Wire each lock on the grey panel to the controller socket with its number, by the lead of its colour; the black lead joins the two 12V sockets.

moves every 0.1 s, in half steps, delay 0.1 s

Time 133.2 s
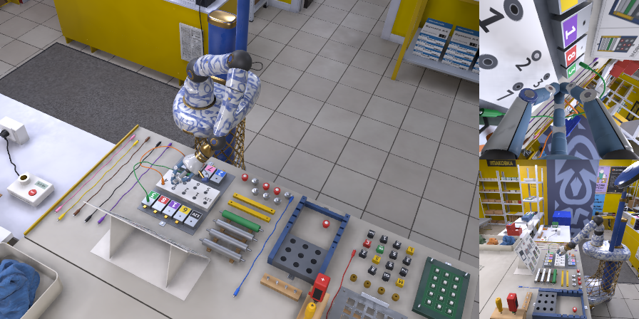C547 R454872562432568474431428491000t500493647i506505648m493504648e516768627

hold
Rm507497496
R500496500
R500476500506502491500t500501498i497498497m503499497
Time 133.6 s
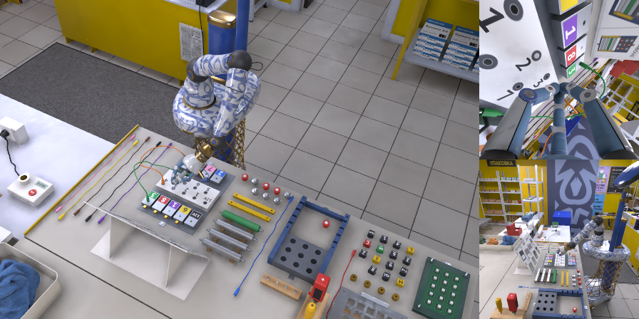C547 R454872562432568474431428491000t500493647i506504648m493504648e516767628

R498450499510504480500t500494499i504502498m497503498
R496424499512504468500t500490500i508504499m493505500
R493408502516506459500m493505500
R481410516520508450500
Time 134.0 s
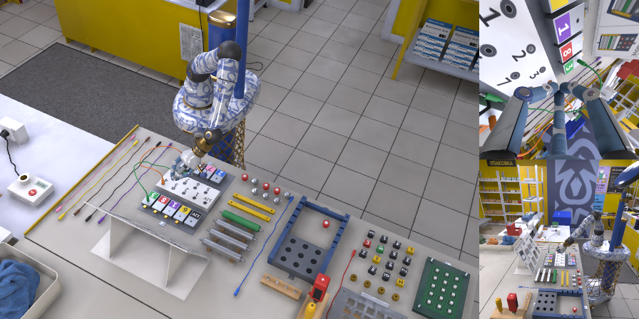C547 R454863562440577479423437489007t500488646i509506646m491506646e503756630

R465428534522510444500
R452456552520510443500m499500500
R442484565518510443500
R436506576516512442500t500501500m500499500
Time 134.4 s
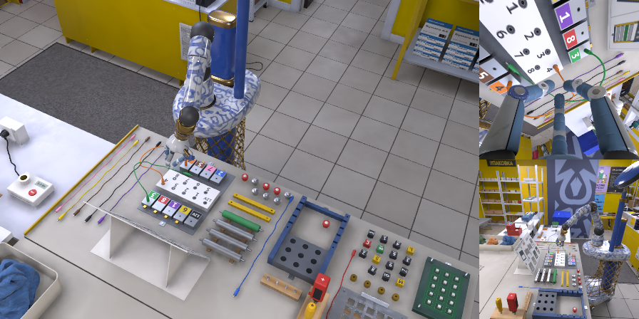C547 R447848570476597496404476488017t500483647i514508647m486509647e473742640

R435522578516514444500
R440542575512514447500
R452564569511514449500
R470586549509512461500
